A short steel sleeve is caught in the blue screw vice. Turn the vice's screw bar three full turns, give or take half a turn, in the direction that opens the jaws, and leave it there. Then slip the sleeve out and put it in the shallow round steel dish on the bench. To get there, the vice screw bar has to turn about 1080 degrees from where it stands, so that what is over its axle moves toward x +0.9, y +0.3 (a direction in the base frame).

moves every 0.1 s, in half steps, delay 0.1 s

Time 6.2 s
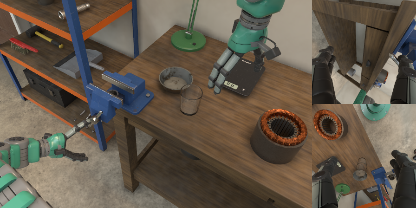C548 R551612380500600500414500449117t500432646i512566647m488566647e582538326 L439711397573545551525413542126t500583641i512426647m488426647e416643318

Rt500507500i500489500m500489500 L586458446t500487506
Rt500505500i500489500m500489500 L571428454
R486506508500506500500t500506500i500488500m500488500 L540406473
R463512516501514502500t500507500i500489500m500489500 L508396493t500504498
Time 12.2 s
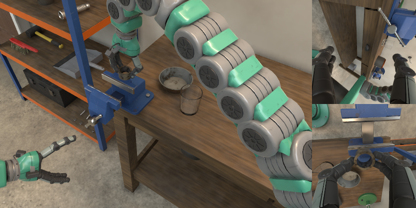C548 R480649429491599507417489555036t500473645i512527646m488525646e528581378 L432687365573546550526413542126t500575645i512426647m488426647e411614293

R585516551
R585522551
R581528551
R582532553
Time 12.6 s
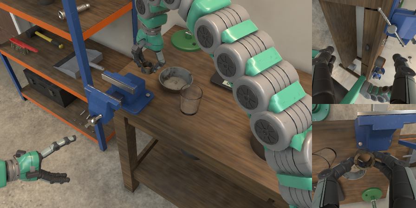C548 R496653439492599507417490555036t500473645i512527646m488525646e537580382 L432687365573546550526413542126t500575645i512426647m488426647e411614293

R580538550
R572548547498500496500
R564554545495500496500
R550552537
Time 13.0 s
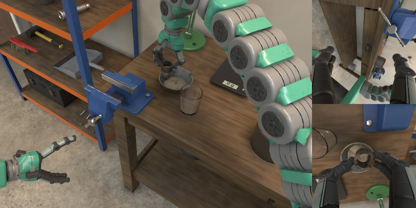C548 R513661450493600506417491555036t500473645i512527646m488525646e547584391 L432687365573546550526413542126t500575645i512426647m488426647e411614293

R533540523
R516522512
hold
R499500498
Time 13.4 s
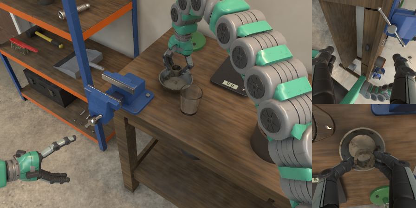C548 R521670456494600505417493555036t500473645i512527646m488525646e551590396 L432687365573546550526413542126t500575645i512426647m488426647e411614293

hold
hold
R500498500
R500510500
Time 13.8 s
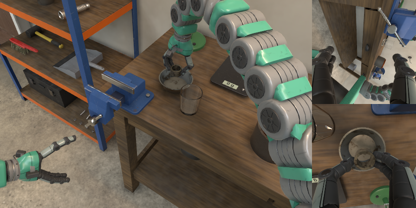C548 R521670456494600505417493555036t500473645i512527646m488525646e551589396 L432687365573546550526413542126t500575645i512426647m488426647e411614293

R498530501
R498548501
R497556504498500501500
R496552502
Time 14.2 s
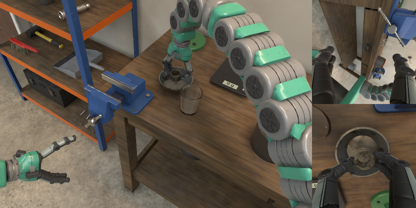C548 R521680456494600504417493555036t500473645i512527646m488525646e550594398 L432687365573546550526413542126t500575645i512426647m488426647e411614293

R498540501
R500526500t500514496i500488497m500489497
R500512500t500501500i500499500m500499500
R500504500t500499500i500501500m500501500
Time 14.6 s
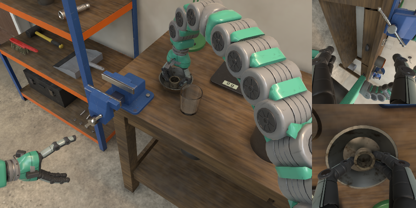C548 R520686456494600503417493555036t500472645i512527646m488525646e549597399 L432687365573546550526413542126t500575645i512426647m488426647e411614293

Rt500499500i500502500m500502500
Rt500499500i500502500m500502500
Rt500498500i500502500m500502500
Rt500496500i500504500m500504500
Rt500497500i500503500m500503500
Ri500502500m500503500
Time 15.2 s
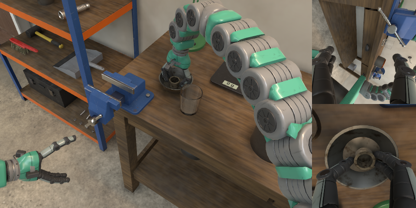C548 R520686456494600504417493555045t500468645i512531647m488530647e549597399 L432687365573546550526413542126t500575645i512426647m488426647e411614293

R500488500m500502500
R502464499
R504440498502500499500
R504420495503500501500
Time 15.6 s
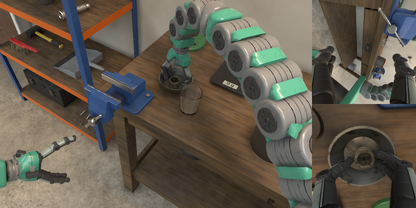C548 R521683456494600504417493555048t500467645i512532647m488532647e550595398 L432687365573546550526413542126t500575645i512426647m488426647e411614293

R508410489t500494500i500505500m500506500
R512406484503500501500t500489500i500510500m500511500
R513416482
R513434479m500506500
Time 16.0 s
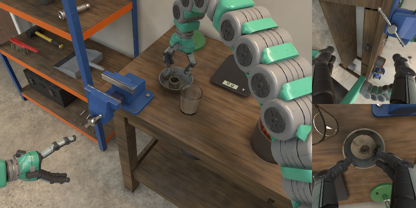C548 R522664454493600506417491555057t500462645i512536647m488536647e553584393 L432687365573546550526413542126t500575645i512426647m488426647e411614293

R511458483500500500500
R505480493
hold
hold
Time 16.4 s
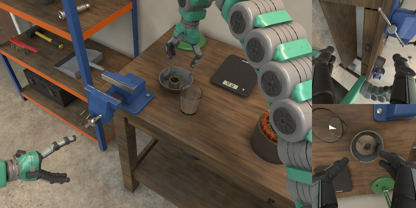C548 R525654451493600507417491555068t500456645i512542647m488542647e555578389 L432687365573546550526413542126t500575645i512426647m488426647e411614293

hold
hold
hold
hold
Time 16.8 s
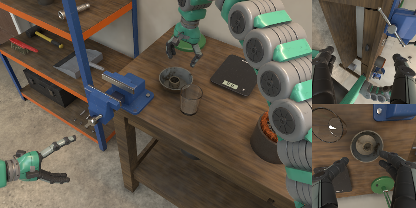C548 R525654451493600507417491555069t500456645i512542647m488542647e555578389 L432687365573546550526413542126t500575645i512426647m488426647e411614293

hold
hold
hold
hold
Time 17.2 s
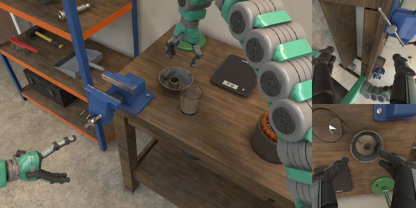C548 R525654451493600507417491555069t500456645i512542647m488542647e555578389 L432687365573546550526413542126t500575645i512426647m488426647e411614293

done
